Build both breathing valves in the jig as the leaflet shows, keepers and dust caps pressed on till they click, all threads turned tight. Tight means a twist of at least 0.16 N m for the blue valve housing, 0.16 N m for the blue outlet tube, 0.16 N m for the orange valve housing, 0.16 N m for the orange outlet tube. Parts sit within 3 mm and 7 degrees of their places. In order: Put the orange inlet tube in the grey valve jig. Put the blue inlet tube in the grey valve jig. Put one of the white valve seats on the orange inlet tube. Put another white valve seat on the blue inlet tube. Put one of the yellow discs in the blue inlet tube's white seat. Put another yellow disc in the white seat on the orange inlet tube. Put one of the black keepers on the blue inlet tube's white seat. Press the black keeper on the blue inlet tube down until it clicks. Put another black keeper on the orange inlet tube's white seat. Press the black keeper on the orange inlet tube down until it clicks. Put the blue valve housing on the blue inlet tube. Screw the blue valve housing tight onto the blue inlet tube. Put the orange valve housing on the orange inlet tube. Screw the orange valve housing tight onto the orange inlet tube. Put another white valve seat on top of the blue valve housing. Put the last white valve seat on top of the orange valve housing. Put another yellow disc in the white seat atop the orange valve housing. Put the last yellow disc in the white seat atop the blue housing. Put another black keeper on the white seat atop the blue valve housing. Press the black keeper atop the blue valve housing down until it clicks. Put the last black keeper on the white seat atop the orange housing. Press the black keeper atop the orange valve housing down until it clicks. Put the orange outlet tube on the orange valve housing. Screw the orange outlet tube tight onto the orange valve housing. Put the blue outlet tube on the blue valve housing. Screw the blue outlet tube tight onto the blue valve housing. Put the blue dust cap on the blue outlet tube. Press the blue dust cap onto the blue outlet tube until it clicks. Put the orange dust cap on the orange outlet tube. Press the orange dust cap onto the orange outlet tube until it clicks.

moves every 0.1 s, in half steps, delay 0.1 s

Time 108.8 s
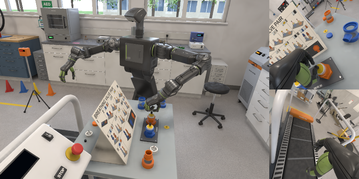C525 R376630562502600498438500422063t515507624i524586626m506586625r490541566l478539559e388602656 L527650485499600500599501489002t517466607i518441608m507457574r490460566l479461559e609577521

Li500505500
Lt500499500i500505500
Lt500502499i500503499
Lt501493495i502508495m500500498r500500499l500500499
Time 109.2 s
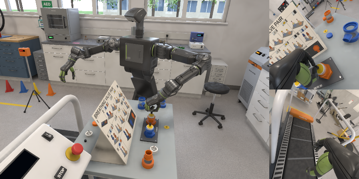C525 R376630562502600498438500422063t515507624i524586626m506586625r490541566l478539559e388602656 L527650485499600500599501489000t517464607i519446608m507457574r490460566l479461559e609577521

Lt500496500i500503500m499500500r500500501l500500501
L501500502t500497501i500501501r500500501
L501504502t500498502l500500501
L501508502t500496500
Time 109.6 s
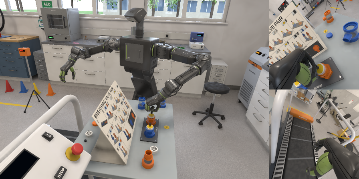C525 R376630562502600498438499422063t515507624i524586626m506586625r490541566l478539559e388602656 L527650485499600500599501490000t517461607i519449608m506457574r490460567l479461560e609577521

L501512502t501493496i501507496m500500499r500500499l500500499
L501516502t502483489i503516489m500500497r500500497l500500497
L503520503500500497500t505476481i506523481l501500497
L504526502t505475479i506523479m500500497r500500497
